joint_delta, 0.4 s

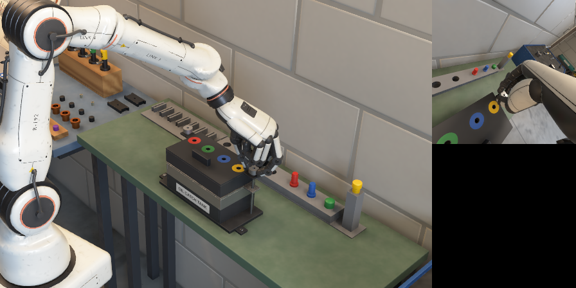R joints 15 6 116 -58 52 72, 554 -236 154, 0 1 -100, 32 -95 0, 9, tips 25 54 175, 33 80 177, 8 89 177, -14 58 83, -30 58 75. Torso joints 505. Base. Camera -578 -896 1059, 69 47 -54, 57 -82 2

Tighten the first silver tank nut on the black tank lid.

R481533457476613572491t499532486i497485494m500481492r499502497l500501497 B500500500
